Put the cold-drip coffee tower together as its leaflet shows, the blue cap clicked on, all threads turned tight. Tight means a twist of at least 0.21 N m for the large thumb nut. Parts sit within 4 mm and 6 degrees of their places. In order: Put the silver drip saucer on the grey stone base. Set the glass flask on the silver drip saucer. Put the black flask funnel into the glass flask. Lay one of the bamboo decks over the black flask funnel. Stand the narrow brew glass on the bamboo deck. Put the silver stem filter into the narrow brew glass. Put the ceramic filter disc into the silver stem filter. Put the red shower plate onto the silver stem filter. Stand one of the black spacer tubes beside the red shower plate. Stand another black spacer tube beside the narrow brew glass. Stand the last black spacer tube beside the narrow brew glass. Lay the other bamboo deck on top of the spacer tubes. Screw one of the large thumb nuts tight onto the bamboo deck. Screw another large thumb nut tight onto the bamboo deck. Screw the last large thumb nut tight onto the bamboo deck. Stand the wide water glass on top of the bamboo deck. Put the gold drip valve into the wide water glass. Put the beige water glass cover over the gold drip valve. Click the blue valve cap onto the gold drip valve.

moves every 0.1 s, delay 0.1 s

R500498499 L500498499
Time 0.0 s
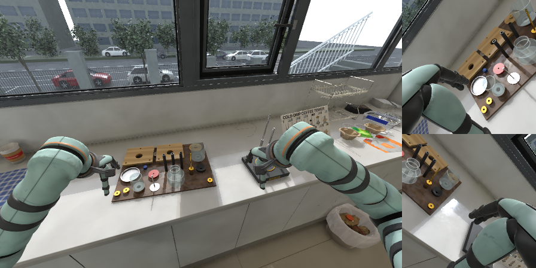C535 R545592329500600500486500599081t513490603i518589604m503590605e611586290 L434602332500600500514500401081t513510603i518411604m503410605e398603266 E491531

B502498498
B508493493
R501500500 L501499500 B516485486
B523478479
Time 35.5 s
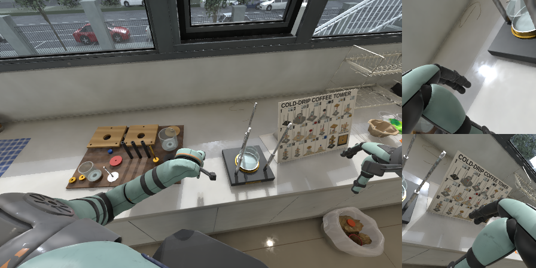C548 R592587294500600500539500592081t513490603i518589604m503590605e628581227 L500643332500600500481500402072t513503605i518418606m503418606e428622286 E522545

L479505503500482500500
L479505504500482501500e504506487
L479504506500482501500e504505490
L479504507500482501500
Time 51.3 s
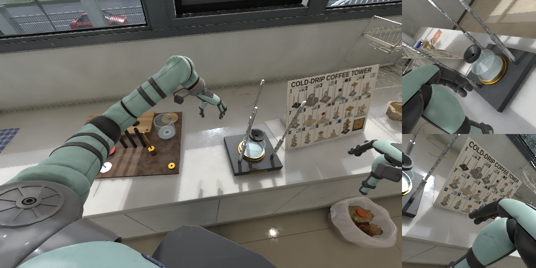C551 R589586287499600499539501592081t513490603i518589604m503590605e633546213 L510606356501600502401500512055t512494605i518426605m504426605e428584320 E522545

L447499506499482500500
L447500506500482500500
L447500506500482501500e465496477
L448500506499482501500
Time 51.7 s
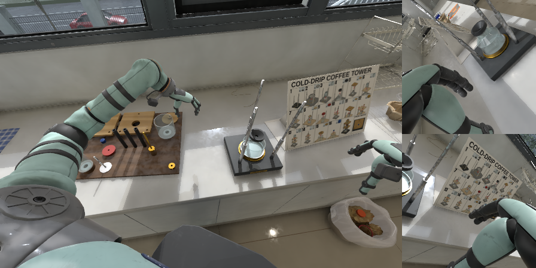C551 R589586287499600499539501592081t513490603i518589604m503590605e633546213 L484606361500600502402501482056t513495605i518426605m504426605e408581312 E522545

L448500506499482500500
L447499506500482500500
L447499505500482501500
L448500505500482501500e479492476
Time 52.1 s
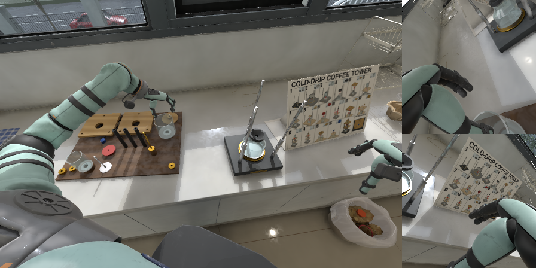C551 R589586287499600499539501592081t513490603i518589604m503590605e634546213 L461606364500600501411501455056t513495605i518426605m504426605e394577300 E522545

L448502505500482501500e482495476
L448504506500481500500
L448506506500481500500
L448508506500482501500
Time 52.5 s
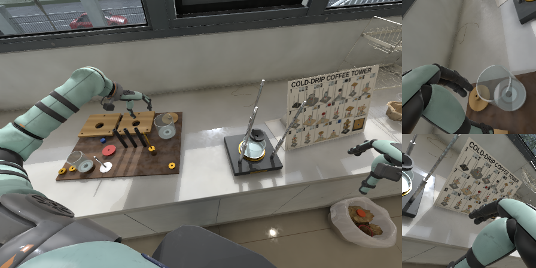C550 R589586287499600499539501592081t513490603i518589604m503590605e634546214 L438607367500600501427501432056t513495605i518426605m504426605e385574290 E522545

L449510505499482501500
L449513505499482501500
L450515506500482501500e498509489
L451517506501483501500
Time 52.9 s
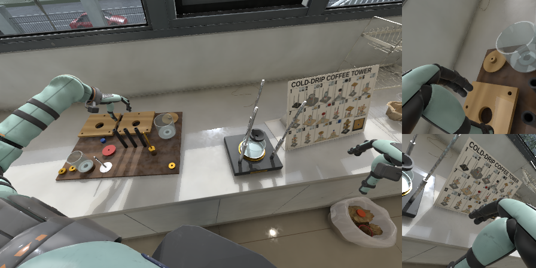C550 R589586288499600499539501592081t513490603i518589604m503590605e634546214 L415612371500600500448500415056t513495605i518426605m504426605e381574282 E522545

L452520505500483500500
L452522504500483500500
L453523505500483501500
L454524505500483501500
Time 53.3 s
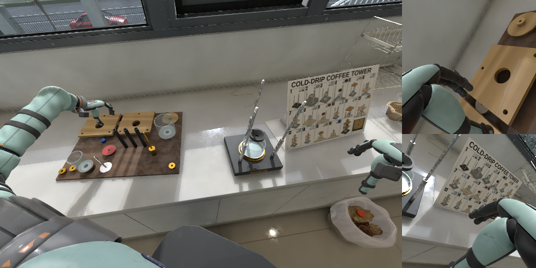C550 R589586288499600499539501592081t513490603i518589604m503590605e634546214 L393621374501600500472500404056t513495605i518426605m504426605e381578279 E522545

L456523504500484501500
L460521504500486501500
L471516503501489501500
L482510502501493501500
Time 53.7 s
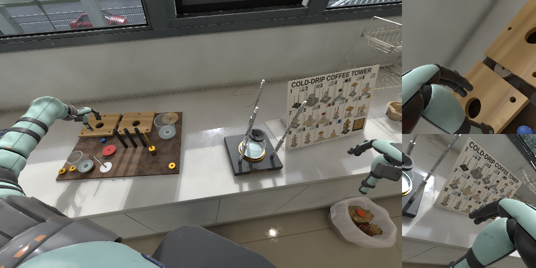C550 R589586288500600499539501592081t513490603i518589604m503590605e634546214 L373631376501600499495499400056t513495605i518426605m504426605e384582282 E522545

L492504500500497501500
hold
L501499499
hold
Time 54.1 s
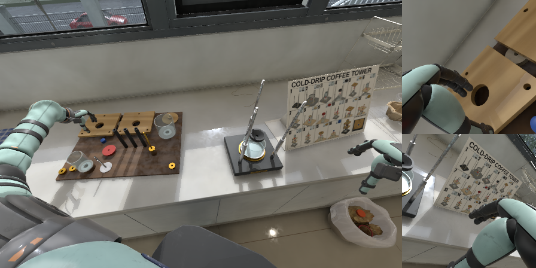C550 R589586288500600499539501592081t513490603i518589604m503590605e634546214 L368634377500600500502500400056t513495605i518426605m504426605e385583284 E522545

L501500499
L501504499
L501510499
L501513499
